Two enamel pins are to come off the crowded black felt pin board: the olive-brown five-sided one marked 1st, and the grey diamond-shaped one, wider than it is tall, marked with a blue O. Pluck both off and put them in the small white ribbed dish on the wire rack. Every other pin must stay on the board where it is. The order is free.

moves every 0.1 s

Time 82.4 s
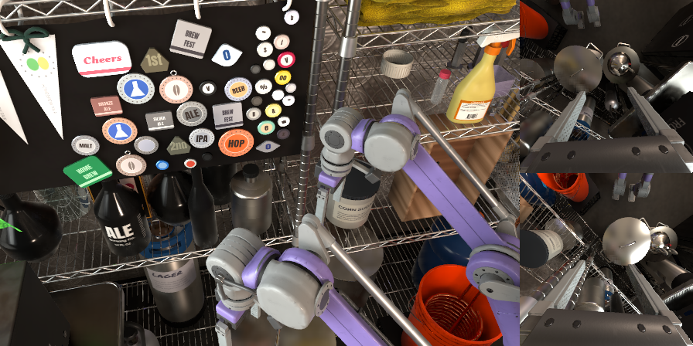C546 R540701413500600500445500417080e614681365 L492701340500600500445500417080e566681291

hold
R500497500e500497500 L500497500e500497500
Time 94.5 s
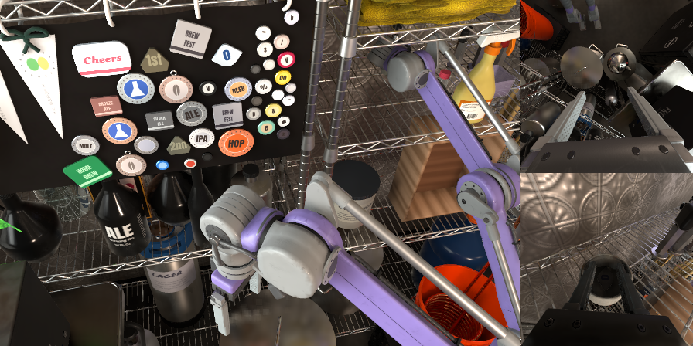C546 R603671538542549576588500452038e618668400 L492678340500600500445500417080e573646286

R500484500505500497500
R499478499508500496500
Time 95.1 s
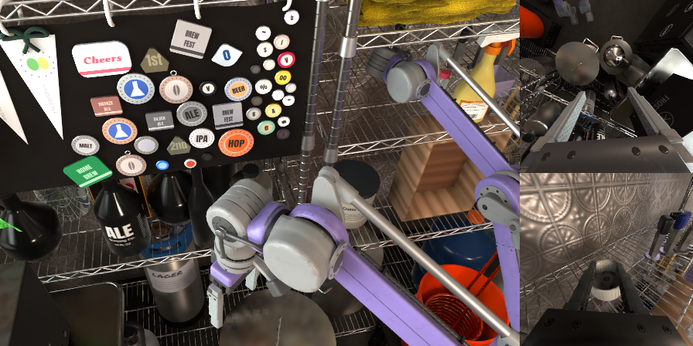C546 R600663529542535584585516450038e620658389 L488676342489599500437493423080e574646286

R486516447502505519500 L478486514501519518500
R486516442497504519500 L474483519501522523500
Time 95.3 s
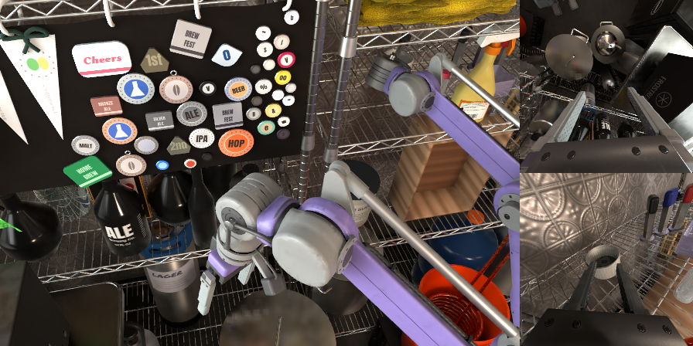C546 R596667517539540583580529448038e623652379 L483673345476597504427484433080e575646286

R485513441494504518500 L472481522500524526500
R485510440491504519500 L471479524499525526500
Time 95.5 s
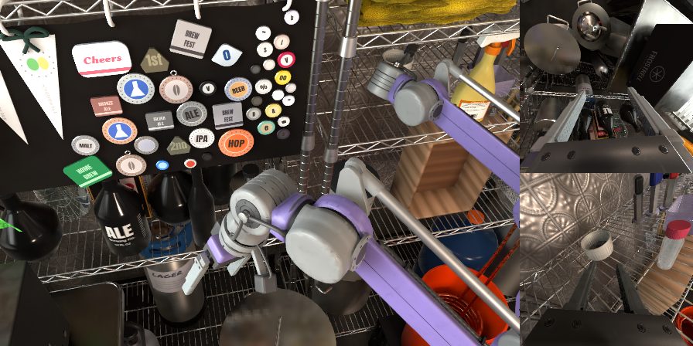C546 R593669504535549580574537444038e626647370 L477668350459591509421469447080e577645285

R482508440488504520500 L471477525499525527500
R481505439486503520500 L472475526499525527500
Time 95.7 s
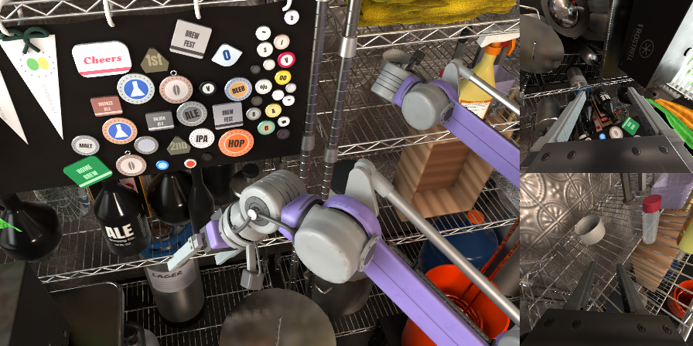C546 R589671491529560574567543439038e630645362 L471663356444581518420453463080e580644284

R480502438484504520504 L475474527499525528492
R478501438482504520500 L477474528499524528500
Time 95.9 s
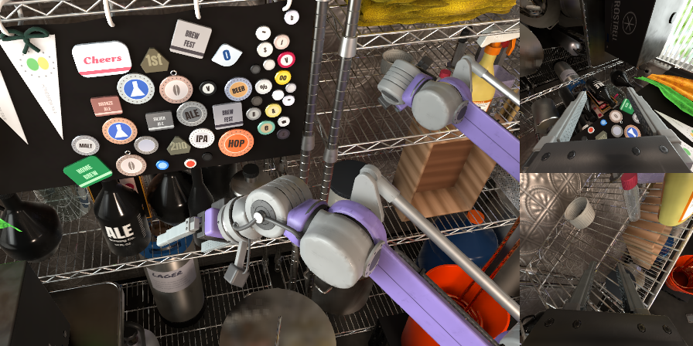C546 R585671478521572566558545432042e633643357 L466658362433569528426437478072e582643282

R476499439480504521507 L478473529498523529489
R473497440478505522500 L479473530497522530500
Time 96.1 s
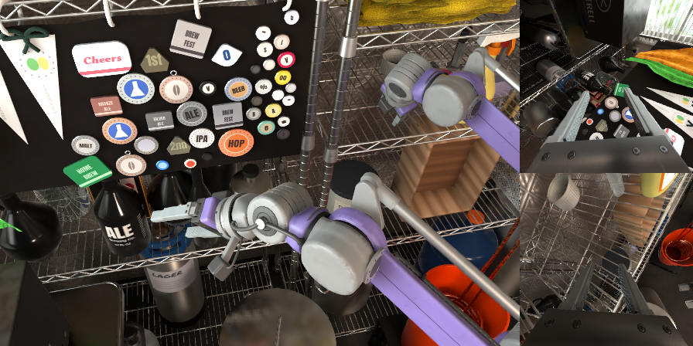C546 R580671464511584554549543424045e635642354 L461652368426554539438422491065e583643281

R470495440476506522503 L482472531497520531494
R467493440475505522500 L484471531496519532500
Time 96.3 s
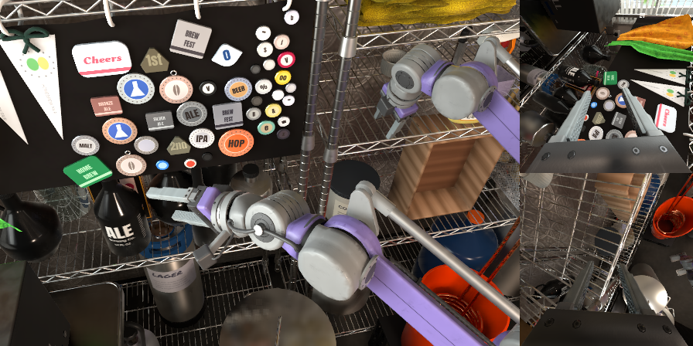C546 R573670452499592538539536415048e636642353 L457646375422538549457410501059e584643280

R464490442474505522503 L486470531496517532493
R461488444474505522500 L487470531496514533500
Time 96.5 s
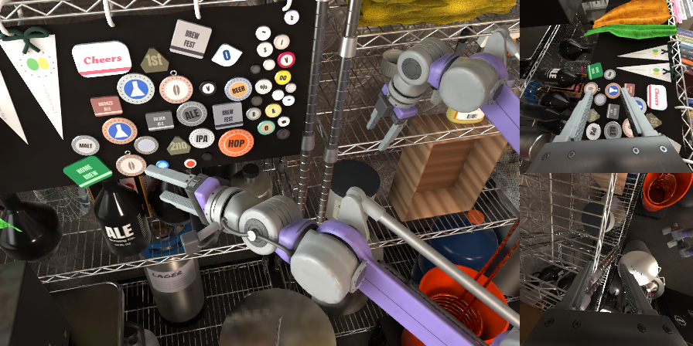C546 R565668439485597521530525408051e636642353 L454639382421520558481402508052e583643281

R465488453477504520504 L491475528497511529497
R473489467483503515500 L495483520498507521500
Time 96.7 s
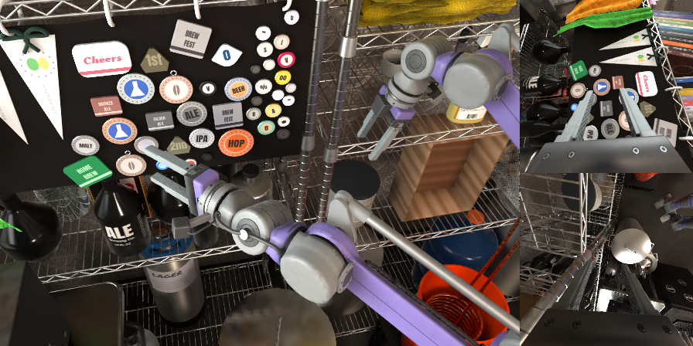C546 R558665430472596507525515404055e636642353 L453634388423506564501401511049e581644283

R480490477487502511500 L497488513499504515500
R482491480489501510500 L498489511499502512500
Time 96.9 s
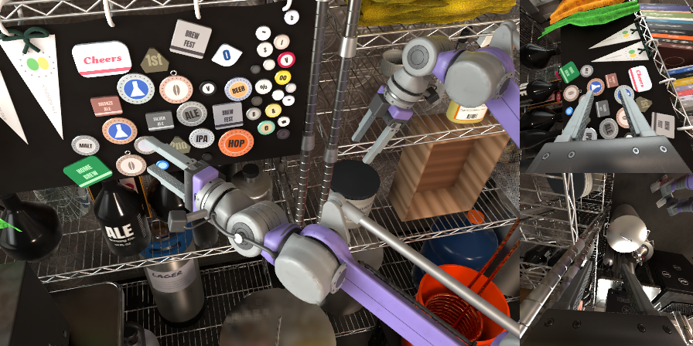C546 R554663425465594500522508403055e636642353 L452632390424499565512401512049e579644284

R482492481489501509500 L499490511499502512500
R476490477486502512503 L498487515499502516500
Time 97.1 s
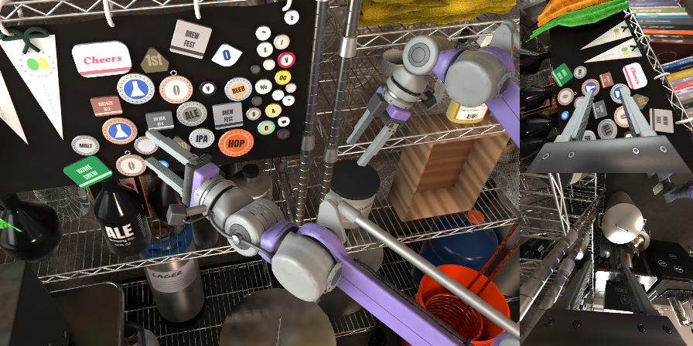C546 R550662421459591492521501402058e636642353 L452629392426492567521403513049e578645285

R464484467480504517500 L498481523498503523500
R455478461476504521503 L499476529497503529500
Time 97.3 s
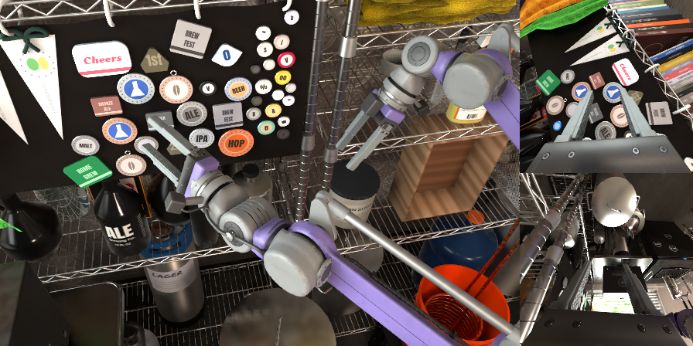C546 R542658413446582480518488402061e636642353 L452624398430480568540409514049e575646288

R451474460474504523500 L500476530498502532500
R451473463474504523500 L501477530499500531500
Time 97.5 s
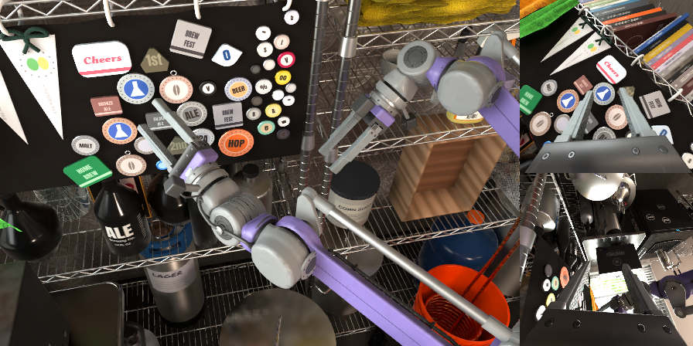C546 R531652404433567468519473405061e636642352 L452619405437465569560422514049e570648292

R453472466475503522500 L502478528499498529500
R459474470477503520500 L503480525500498526500
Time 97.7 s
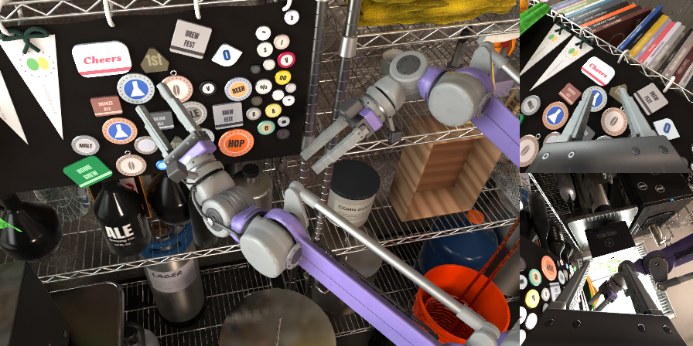C546 R521646398423549459522460411061e637642351 L452614411445453569575436516049e565652298

R466477476480503517500 L503484520500498522500
R474482482484502514500 L503488515500498517500
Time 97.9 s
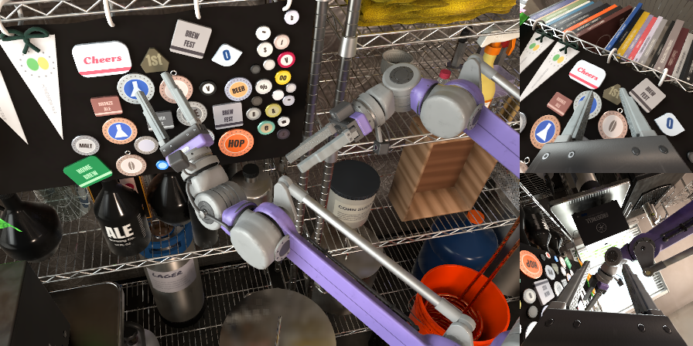C546 R514642393417534455525451417061e638642350 L453611415451445568584448518049e560656302

R482487487489501510500 L503492511501499512500
R489492493494501506500 L503496507501500508500
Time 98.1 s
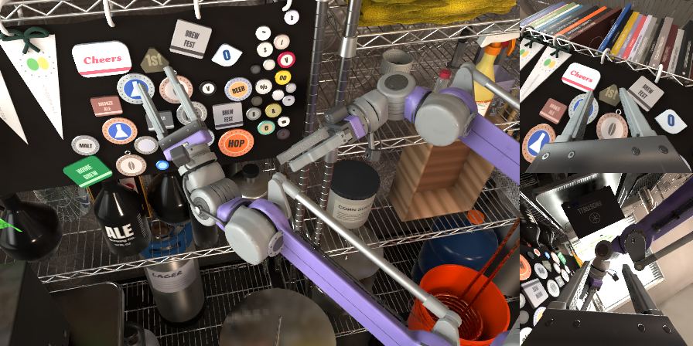C546 R511639390415526454528447420061e638642350 L453610417456441567587455518049e557659305

R496497497497500503500
R499499499 L500499500
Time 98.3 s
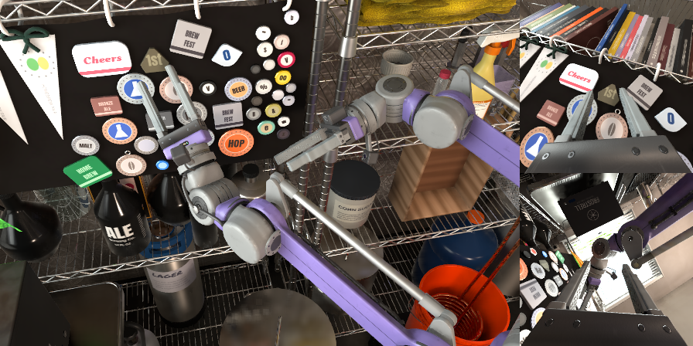C546 R510639390415523453528446421061e638642350 L454610417457440567588456518049e556660306

hold
R500500500
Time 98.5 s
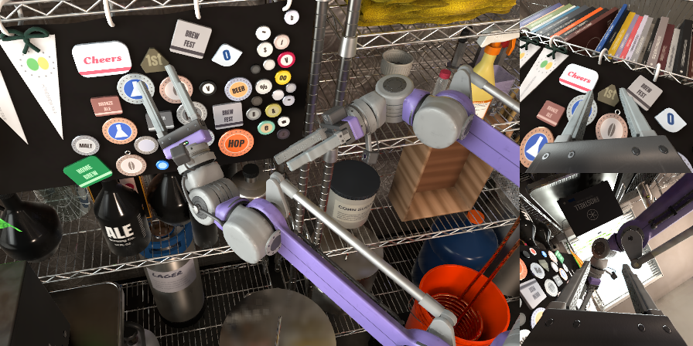C546 R510639390415523453529446421061e638642350 L454609417457440567588456517049e556660306

L499499502
L497496507
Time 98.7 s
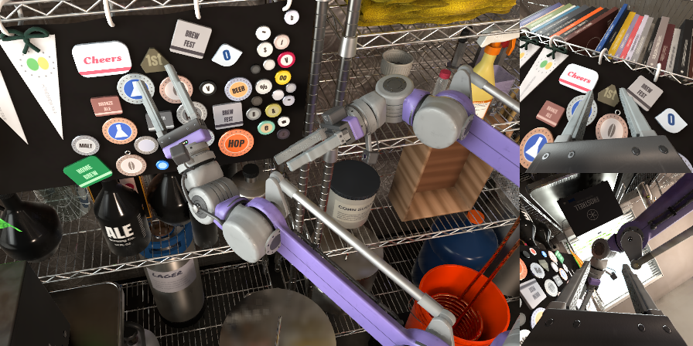C546 R510639390415523453529446421061e638642350 L453609418457440567588456517049e556660306

L495494511
L495495512
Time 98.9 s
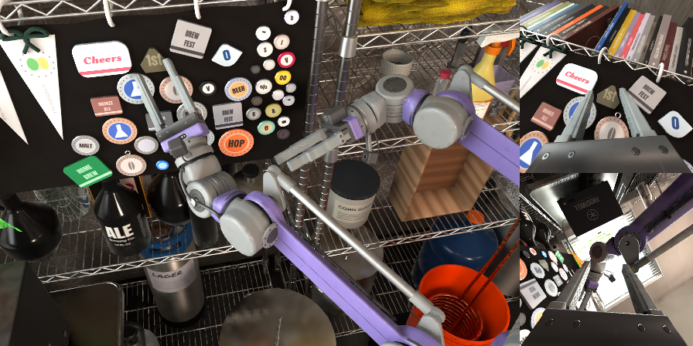C546 R510639390415523453529446421061e638642350 L452608420457440567588456517049e554663309

L496496510
L497496507
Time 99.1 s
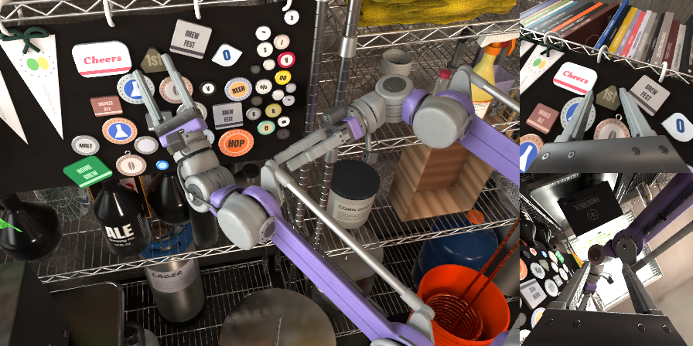C546 R510639390415523453529446421061e638642350 L451607422457440567588456517049e552666311

L498497505
L498498504
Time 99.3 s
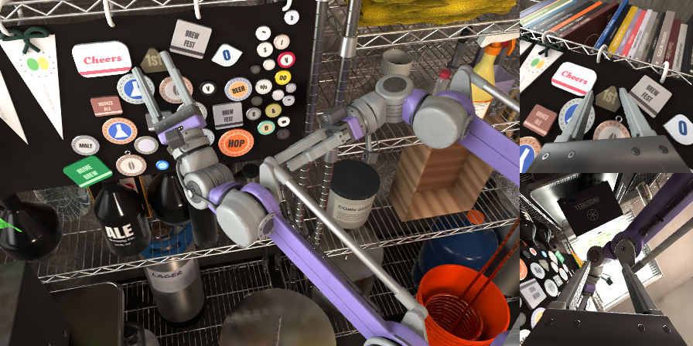C546 R510639390415523453529446421061e638642350 L451606423457440567588456517049e550669313

L498498503
hold
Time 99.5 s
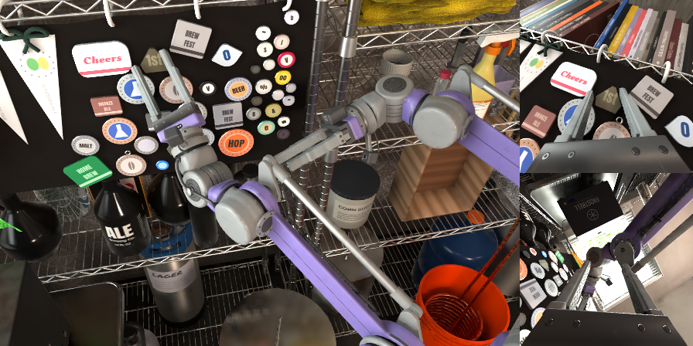C546 R510639390415523453529446421061e638642350 L450606424457440567588456517049e549670314

hold
L501500500
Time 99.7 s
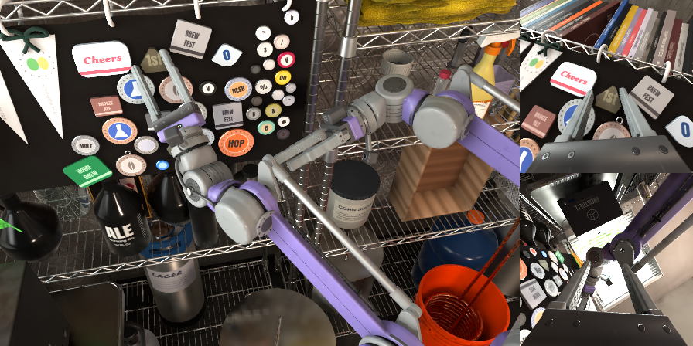C546 R510639390415523453529446421061e638642350 L450606424457440567588456517049e549671314

hold
L500500500500500500460
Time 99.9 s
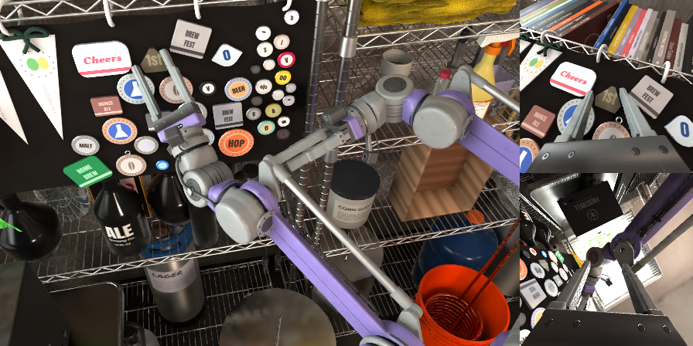C546 R510639390415523453529446421061e638642350 L451606424457440567588456517049e549671314

L500500500500500500460
L500500500500500500460
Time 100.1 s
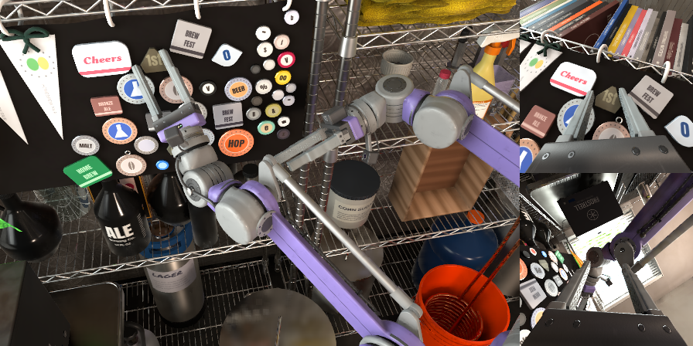C546 R510639390415523453529446421061e638642350 L451606424457440567588456517044e549670314

L500500500500500500460
L499500500500500500490
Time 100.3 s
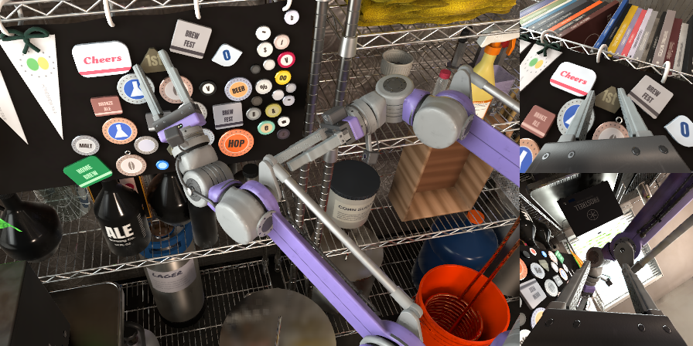C546 R510639390415523453529446421061e638642350 L451606424457440567588456518043e549671314

L500500500500500500490
L500500498500500500490
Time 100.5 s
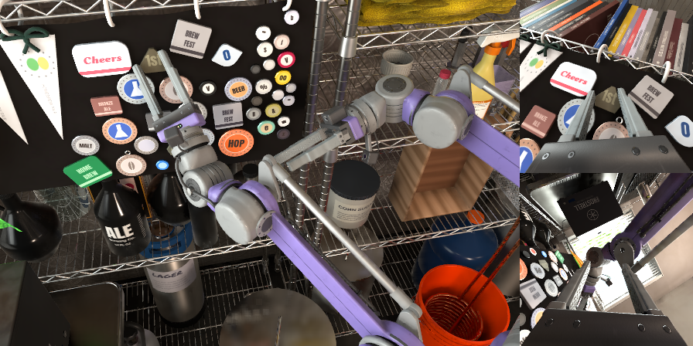C546 R510639390415523453529446421061e638642350 L451606424457440567588456518043e549671314

L501500495
L502500490
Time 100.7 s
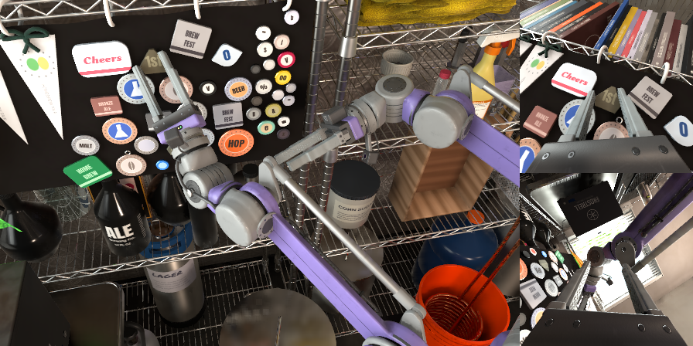C546 R510639390415523453529446421061e638642350 L451606423457440567588456517043e550669313

L505502485502501502500
L508505479505503504500
